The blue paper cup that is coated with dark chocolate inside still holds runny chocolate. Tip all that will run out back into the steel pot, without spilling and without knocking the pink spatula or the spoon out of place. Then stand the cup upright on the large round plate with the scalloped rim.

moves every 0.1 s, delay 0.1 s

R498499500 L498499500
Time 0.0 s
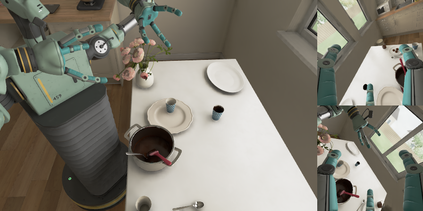C546 R456573372580522555559479422142t500418647i571541647m429541647e397605288 L507581417560531427423499436142t500582647i571459647m429459647e488597518

R498496500 L498496500
R498489500e500492500 L498489500e500490500
R498479500e500482500 L498478500e499480500
R498470500e500474500 L498470500e498472500
R498472500e500475500 L498472500e499473500
R498475500e500478500 L498474500e500475500
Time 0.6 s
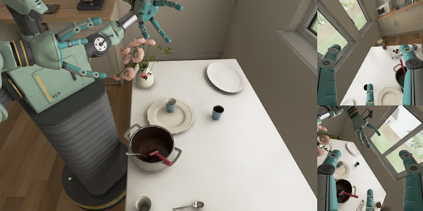C546 R456567372580522555559479422142t500418647i571541647m429541647e397599288 L507575416560531427423498436142t500582647i571459647m429459647e487591518

R498480500e500482499 L498480500e503481499
Re500489499 L498487500e504489499
hold
hold
hold
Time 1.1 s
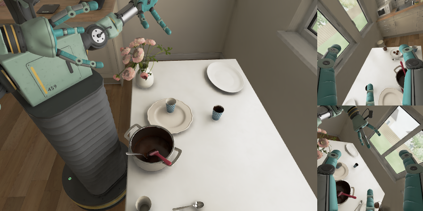C546 R456560372580522555559479422142t500418647i571541647m429541647e397592288 L507567416560531427423499436142t500582647i571459647m429459647e488584518

hold
hold
L494494514504501502500t500496500i496502500m504502500
L490490530509503504500t500488500i489506500m511506500
L486486550517504506500t500488500i490506500m510506500
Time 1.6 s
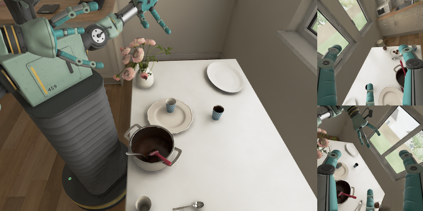C546 R456560372580522555559479422142t500418647i571541647m429541647e397592288 L507567419560534427423499436141t500579647i568461647m432461647e488584518

L485487562522504508500t500490500i491506500m509505500
L488495568527502509500t500494500i497502500m503502500
L494505568528498509500t500495500i496502500m504502500
L505522561527491508500t500502500i498501500m501501500
L515533552523486506500t500502501i492504501m507504501
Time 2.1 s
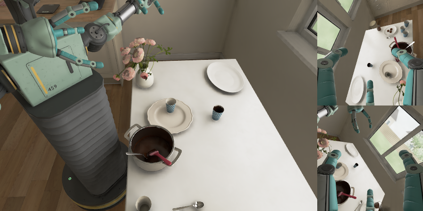C546 R456560372580522555559479422142t500418647i571541647m429541647e397592288 L503566446552563442420511440115t500565647i557467647m443467647e483583522

L520538536516484504500t500498500i498501500m502501500e504519502
L520535523509485503500t500497500i497502500m504502500e508523500
L518531513504486501500t500498499i502499499m499499499e503520502
L517530510502486501500t500499500i498501500m502501500e490516510
L519533509500485501500t500499500i502499500m498499500e479512515
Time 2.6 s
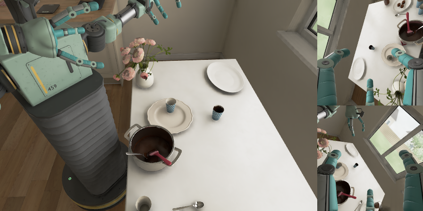C546 R456560372580522555559479422142t500418647i571541647m429541647e397592288 L512582459558574466433518428109t500564647i553469647m447469647e482590524

L523539507497483501500e472511518
L527544505494480502500e475512516
L532551501491477502500
L536555498487474503500
L538557495485472503500
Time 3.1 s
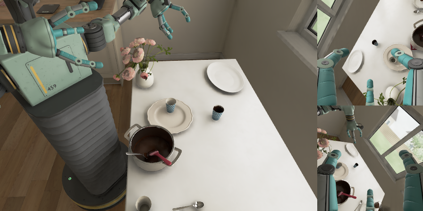C546 R456560372580522555559479422142t500418647i571541647m429541647e396592288 L524601462563574478456511411110t500563647i555468647m445468647e472596531

L537556493483472504500
L536555492481472504500e512511495
L535554490480472504500e517510492
Re500500500 L535552489479471505500e521509488
L535551488479471505500
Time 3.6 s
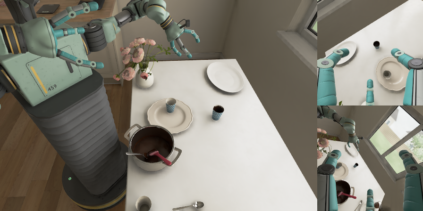C546 R456560372580522555559479422142t500418647i571541647m429541647e397592288 L541626459566574486498483401110t500563647i555468647m445468647e474601530

L535550487478471506500
L535550486478471506500
L534549485478471507500
L534548485478471508500
L533547485478472509500
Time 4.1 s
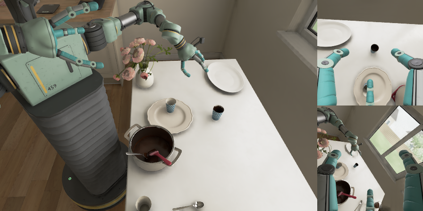C546 R456560372580522555559479422142t500418647i571541647m429541647e396591287 L556649453563577489541455421110t500563647i555468647m445468647e485603523

L532546485478472509500
L531545485478471509500
L531545484478471510500
L531545484478471510500
L529543484479473511500
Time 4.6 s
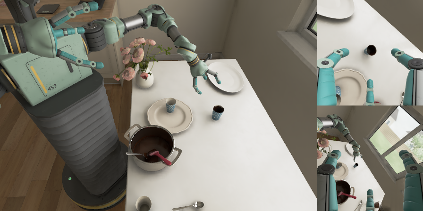C546 R456560372580522555559479422142t500418647i571541647m429541647e396591287 L571670447556582489575444464110t500563647i555468647m445468647e498603511

L525538486482475510500
L521530488485480508500
L515521490489485506500
L509514494492490504500
L504506496495494502500
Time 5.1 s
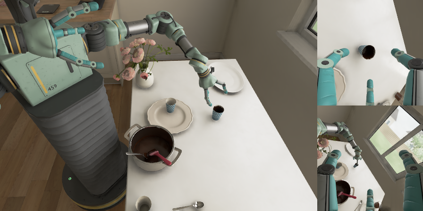C546 R456560372580522555559479422142t500418647i571541647m429541647e396591287 L581686441548586485588452503110t500563647i555468647m445468647e507607498

hold
hold
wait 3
L498497500
L497496500
hold
